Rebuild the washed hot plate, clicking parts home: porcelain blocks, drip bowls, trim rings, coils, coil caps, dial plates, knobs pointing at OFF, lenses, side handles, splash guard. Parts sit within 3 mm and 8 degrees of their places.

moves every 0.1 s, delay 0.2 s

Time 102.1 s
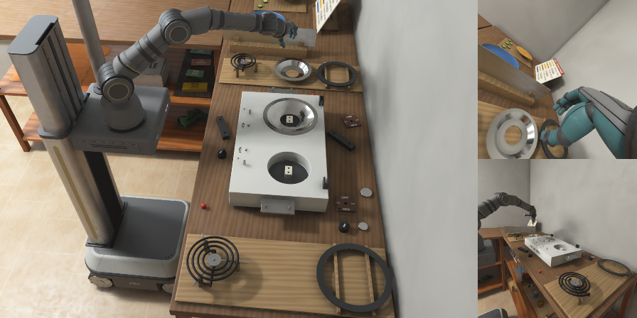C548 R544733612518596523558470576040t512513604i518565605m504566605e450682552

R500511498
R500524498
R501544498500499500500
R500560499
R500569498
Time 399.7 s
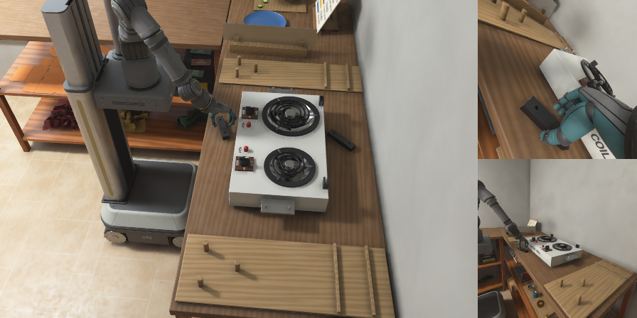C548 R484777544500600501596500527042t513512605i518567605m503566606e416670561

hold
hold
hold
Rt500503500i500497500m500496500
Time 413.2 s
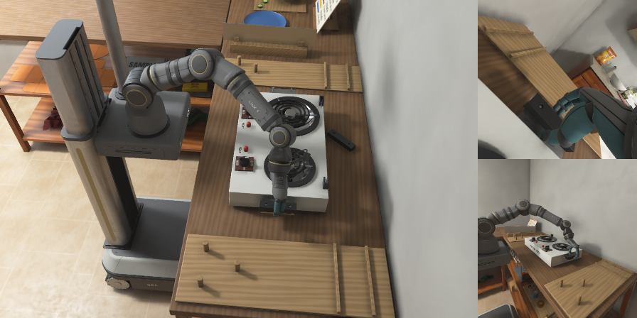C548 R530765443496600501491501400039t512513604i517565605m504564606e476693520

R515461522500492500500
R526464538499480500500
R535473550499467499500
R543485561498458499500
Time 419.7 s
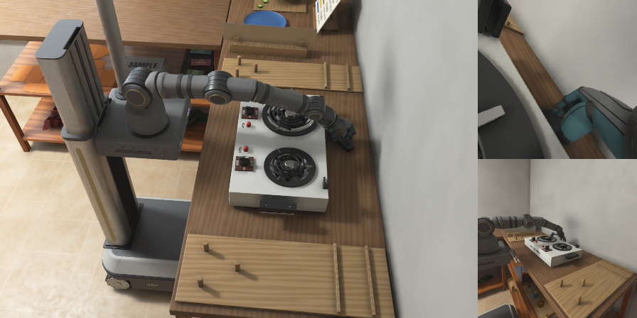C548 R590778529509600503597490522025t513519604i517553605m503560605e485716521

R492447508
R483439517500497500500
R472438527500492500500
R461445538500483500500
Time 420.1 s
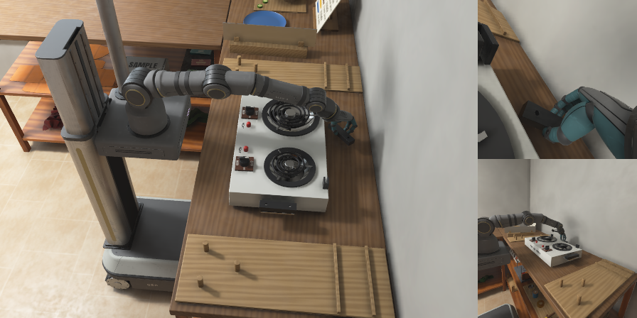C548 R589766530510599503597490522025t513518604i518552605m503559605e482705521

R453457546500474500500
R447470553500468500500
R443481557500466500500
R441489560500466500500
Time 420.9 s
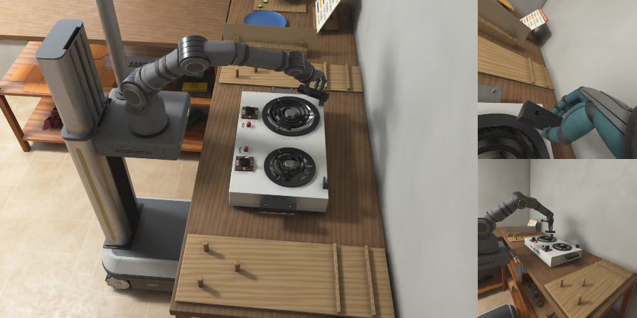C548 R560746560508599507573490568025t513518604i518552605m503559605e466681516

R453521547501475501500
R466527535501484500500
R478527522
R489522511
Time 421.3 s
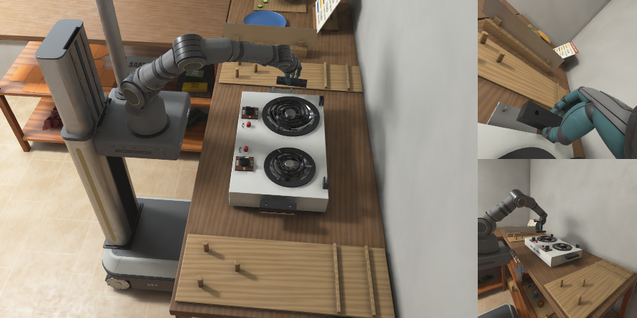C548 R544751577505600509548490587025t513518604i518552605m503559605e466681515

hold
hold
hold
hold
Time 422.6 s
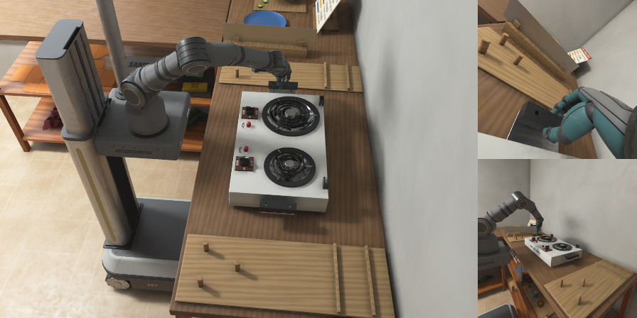C548 R540760582506600507544491590025t512518604i517552605m503559605e468683516

R500507499
R500507499
R500507499
R500507499
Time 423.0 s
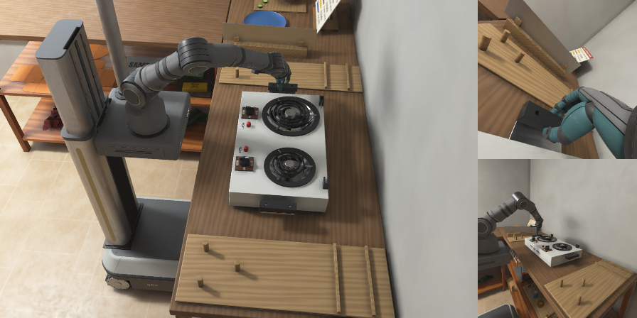C548 R540762582507600507543491590025t512518604i517552605m503559605e469684516

R500506499
hold
hold
hold
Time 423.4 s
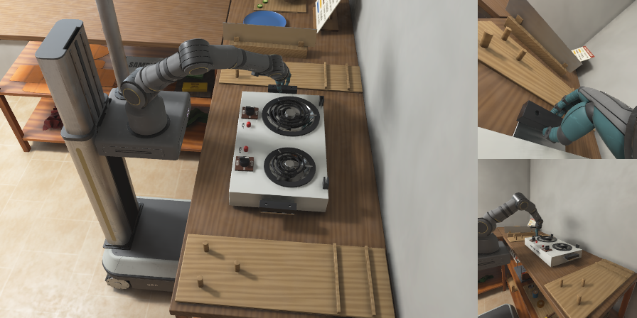C548 R540764582507600507543491590025t512518604i517552605m503559605e469685516

Rt501521494i500485495m500494498
Rt503535486i499477489m501489496
R500501500t505542479i498472485m501486495
R500503500
R500506500t506542478i497471484m500485494
R500508500
R501510500
R501512500
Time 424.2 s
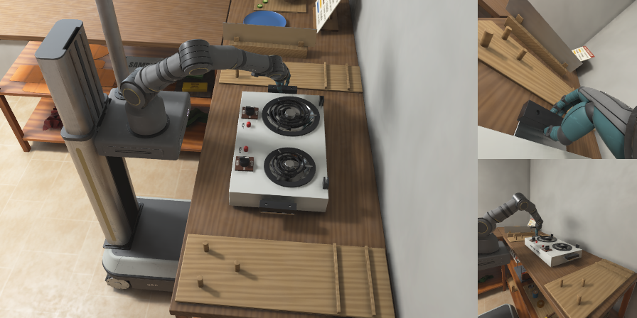C548 R540764582507600507544491590022t511520604i519551605m504558604e470685516

R501514500
R501517500
R501519500
R501521500
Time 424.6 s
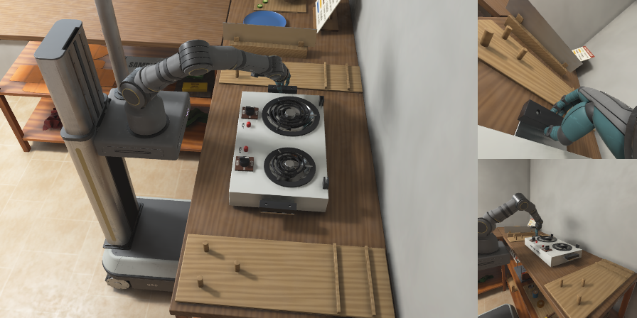C548 R540765582508599507544490590022t511520604i519551605m504558604e470685516

R501522500
R502501500500500501500
R502500500
R502500500
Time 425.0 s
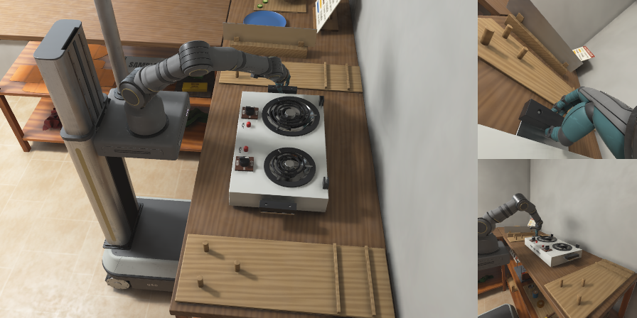C548 R540766582508599507544490589021t509521603i519551605m504557603e470686516

hold
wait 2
R501500500
hold
hold
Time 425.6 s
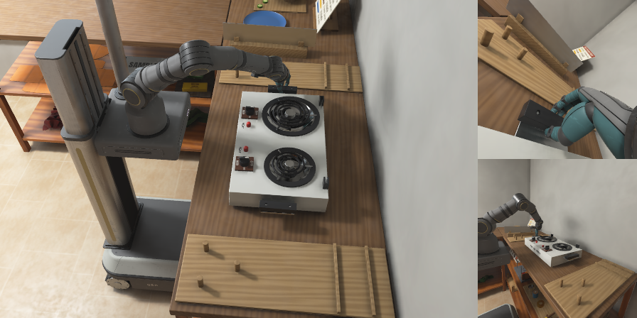C548 R540765582507600507543491590021t509520604i519550605m504557604e470685516

hold
R500500500
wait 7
Rt508540481i497475487m500488496
Rt503520495i498488496m500494499
Rt500499500i500501500m501500500
Rm500501500
Rt500499500i501502500m500502500
R500500499t500499500i500502500m500502500
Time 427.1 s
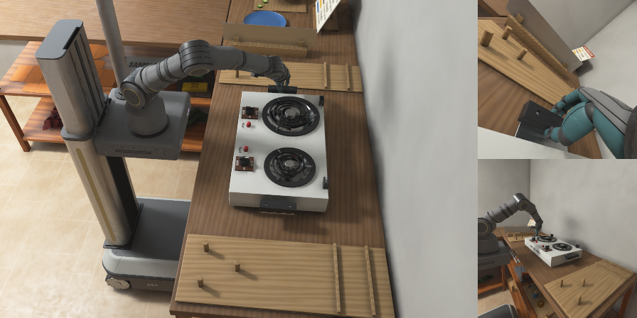C548 R540765582507599507544490590025t509517604i519552605m504558604e470685515

Rt500497500i500504500m500504500
Rt502495500i500510500m500508500
Rt503497500i499510500m500506500
Rt503499500m499503500
Rm499499501
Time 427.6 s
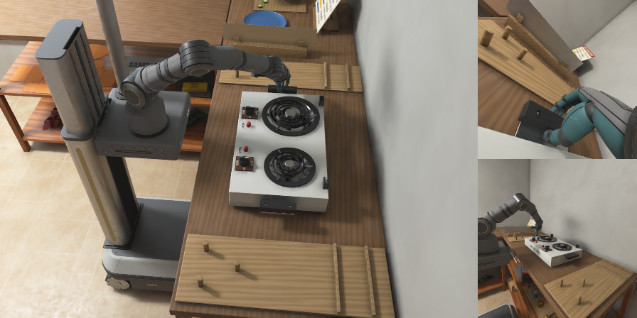C548 R540765582507599507544491590032t509515604i519556605m504562604e470685515

R500494499t501501500
R501485499
R499475509500498500500
R496468524499496501500
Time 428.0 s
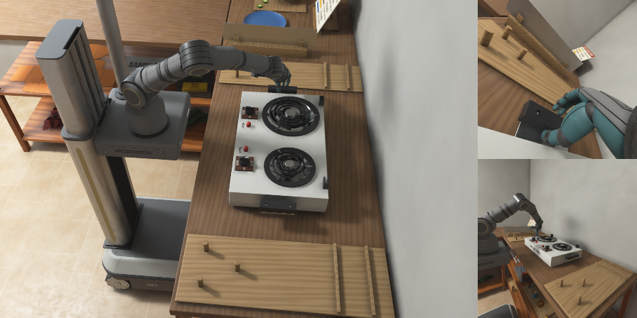C548 R540765582507599507544491590038t512514604i518564605m503564605e469684515

R492465543498493502500
R489465557498491502500
R488468562498491502500
R488471560498491502500
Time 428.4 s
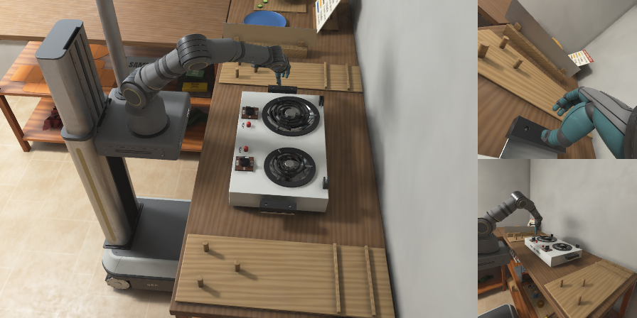C548 R539757588506600507541492591038t512514604i518564605m503564605e468682520

R490477549498492501500
R492482537499494501500
R495489522
hold
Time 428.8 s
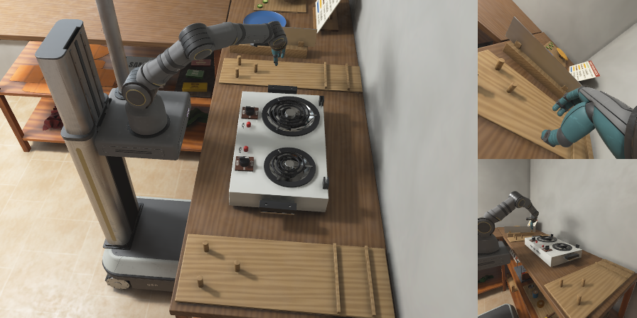C548 R535747606503600504532495595038t512514604i518564605m503564605e469681531

R499497504
hold
hold
hold
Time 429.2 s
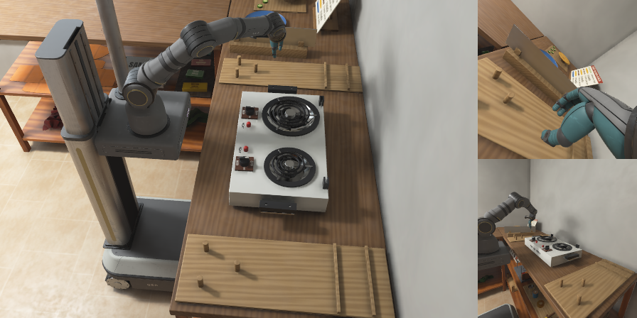C548 R534745612503600504529495596038t512514604i518564605m503564605e470682535

B500502500
B500512500
B500528499
B500542499
B499548499
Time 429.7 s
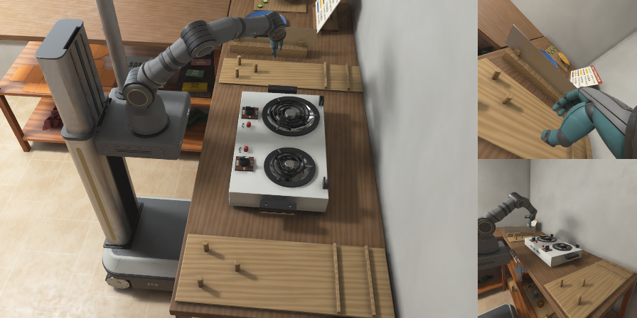C548 R535744614503600505529495596038t512514604i518564605m503564605e470682540

B499545500
B500535500
B500518500
hold
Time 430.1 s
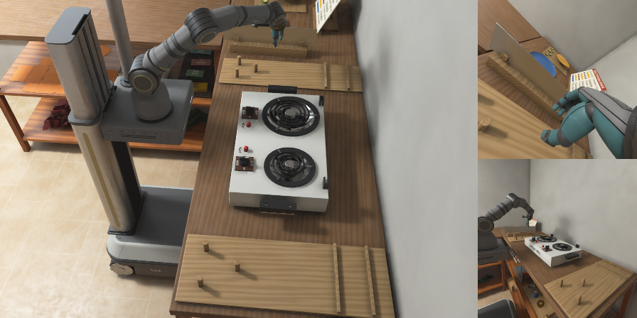C548 R536745635503600504529495596038t512514604i518564605m503564605e471682558

hold
hold
hold
hold
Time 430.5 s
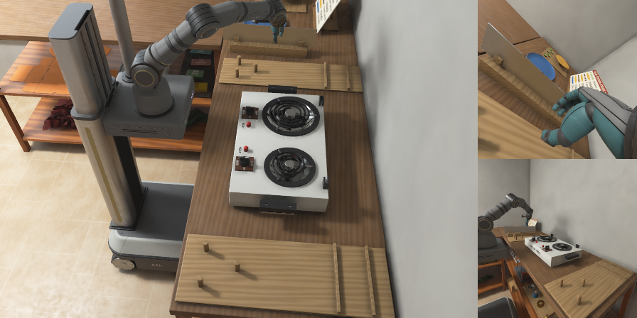C548 R536744636503600504529495595038t512514604i518564605m503564605e471682559

hold
R498499509500498500500
R496499521499496501500
R492499540498494501500
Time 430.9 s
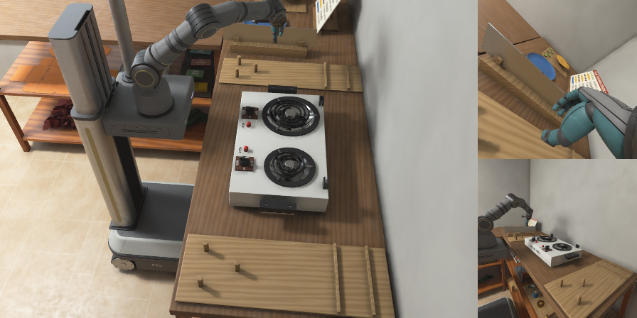C548 R536745636503600504529495596038t512514604i518564605m503564605e471682560

R489499554498492501500
R488498563498490501500
R487498563498490501500
R489498552498492501500
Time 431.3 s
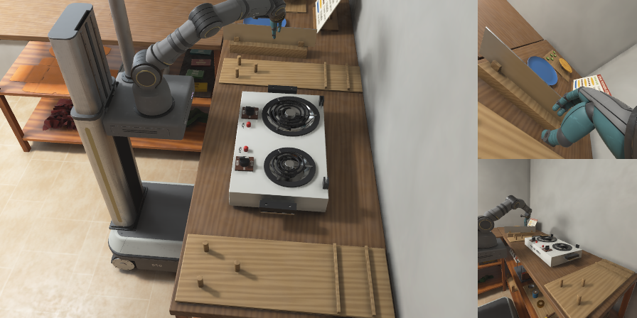C548 R534744646502600503524497597038t512514604i518564605m503564605e473686566

R491499538498494501500
R495499522
hold
hold
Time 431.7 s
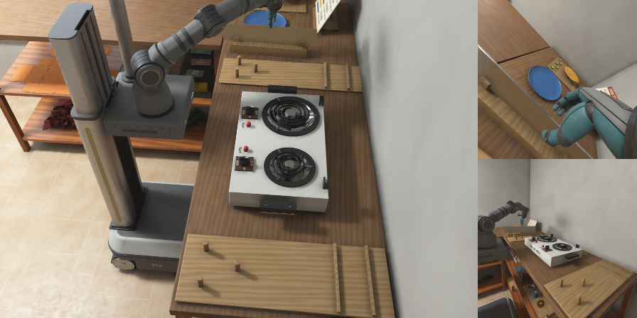C548 R531744665500600500514500599038t512514604i518564605m503564605e475697583

hold
hold
hold
hold
hold
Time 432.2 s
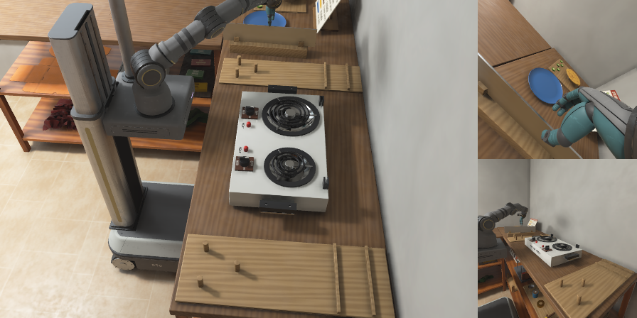C548 R530744667500600500513500599038t512514604i518564605m503564605e475698584

R501498499
hold
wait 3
R499506499t501505501i500495500m500495500
R499513500501500499500
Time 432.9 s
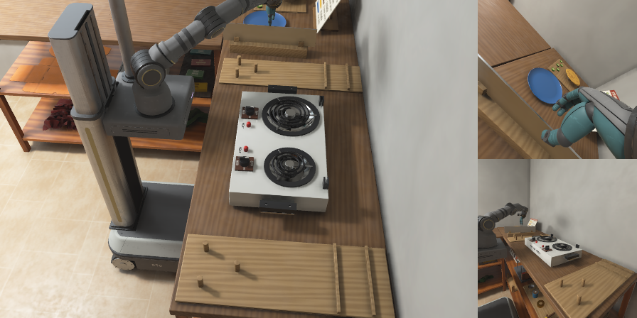C548 R531744667500600500513500599038t512514604i518564605m503564605e475698585

R499517500m500495500
R499518500t500505500i500496500m500496500
R499517500t500504499m500498500
R500516500t500503500i500499500m500498500
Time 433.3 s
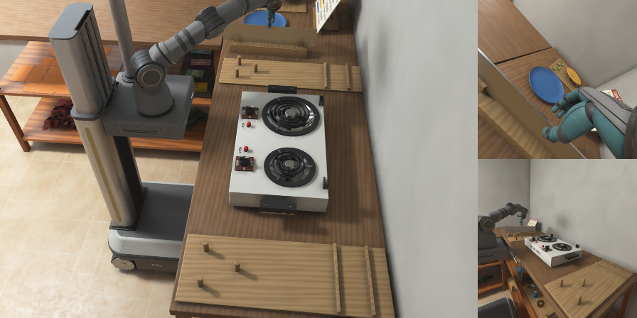C548 R530747667500600500513499599028t513519605i518559605m503559605e475698584

R500512499t500505499i500498499m500498499
Rt501510498i500494499m500496499
Rt500499500i500500501m501500500
R500500499t500497501i500501501
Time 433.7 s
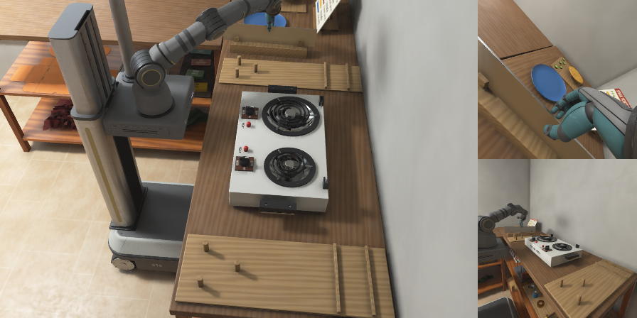C548 R530752667501600501513499599021t513523604i518556605m503556605e476699583

Rm500502501
Rm500501500
Rt500503500i500496500m500497500
Rt500507500i500494500m500495500
Ri500494500m500495500
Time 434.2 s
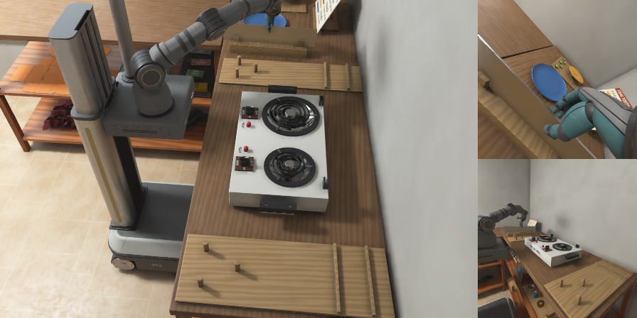C548 R530753667501600501513499599022t513522605i518556606m504557605e476699583

Rt500506500i500494500m500495500
Rt500506500i500494500m500495500
Rt500506500i500494500m500495500
Rt500506500i500493500m500495500
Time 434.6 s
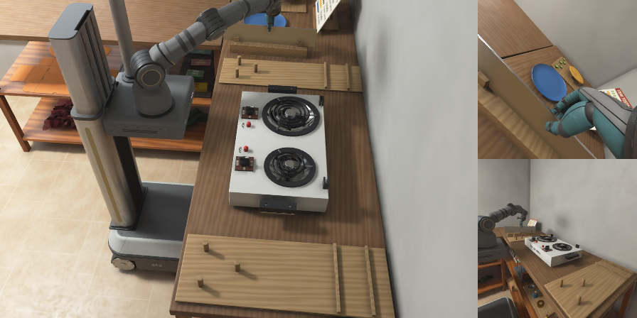C548 R530753667501600501513499599010t513529605i518550606m504552605e476699583

Ri500496500m500495500
Rt500501499i500498499m500494500
Rt500509497i499493498m500498499
Rt501516494i499490496m500498498
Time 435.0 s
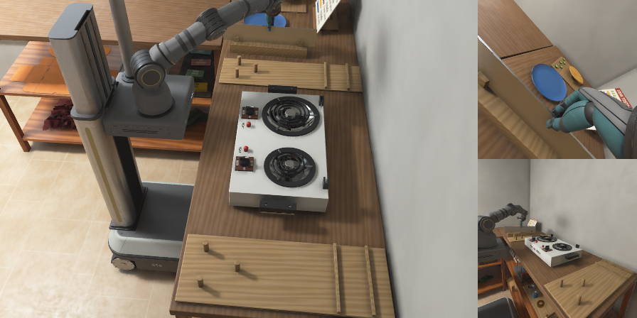C548 R530753667501600501513499599001t513532606i518545606m504546606e476699583

Rt502521492i498487495m500497497
Rm500496497
Rm500495497
Ri500486494
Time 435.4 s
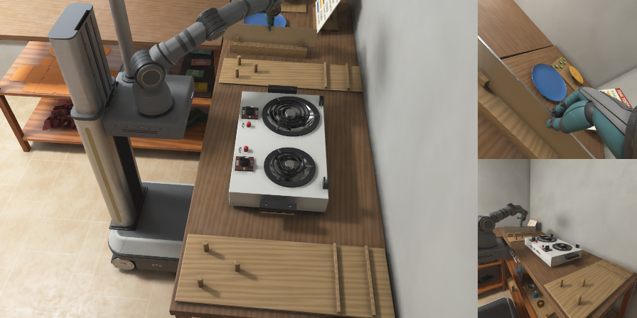C548 R530753667501600501513499599000t513534605i517545606m503546605e476699583

hold
hold
hold
hold
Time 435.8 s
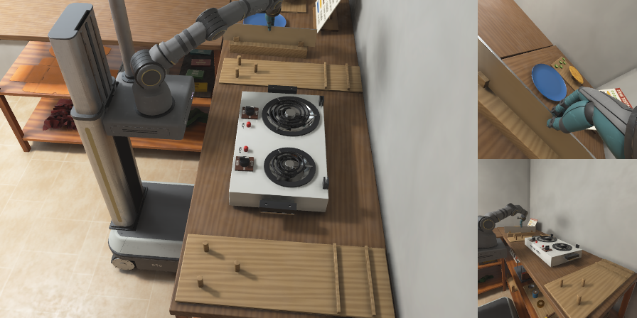C548 R530753667501600501513499599000t513534605i520544606m503545605e476699583

hold
hold
hold
Ri497492497
